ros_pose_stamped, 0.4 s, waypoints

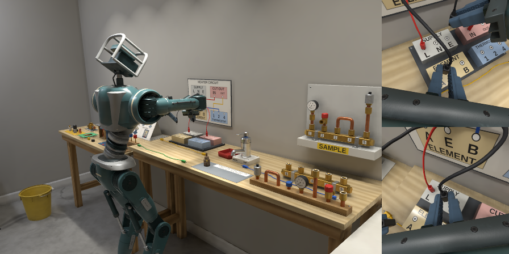R 624 85 165, 57 42 -71, 62 -79 2, 12. L 531 169 164, 52 -42 -74, -64 -77 -2, 12. Base. Camera -826 -1535 594, 64 73 -22, 74 -67 -4
right_pose: {position: {x: 0.6239, y: 0.0852, z: 0.1653}, orientation: {x: -0.873, y: -0.305, z: -0.363, w: 0.114}}
right_gripper: {position: 0.0118}
left_pose: {position: {x: 0.5314, y: 0.1691, z: 0.1643}, orientation: {x: 0.877, y: -0.321, z: 0.339, w: 0.114}}
left_gripper: {position: 0.0119}
base: {forward: 0.0000, left: 0.0000, turn_left: 0.000}

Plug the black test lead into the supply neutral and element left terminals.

right_pose: {position: {x: 0.6405, y: 0.1152, z: 0.0998}, orientation: {x: -0.863, y: -0.308, z: -0.379, w: 0.128}}
right_gripper: {position: 0.0000}
left_pose: {position: {x: 0.5395, y: 0.1740, z: 0.1016}, orientation: {x: 0.867, y: -0.322, z: 0.355, w: 0.134}}
left_gripper: {position: 0.0000}
base: {forward: 0.0002, left: 0.0000, turn_left: 0.000}
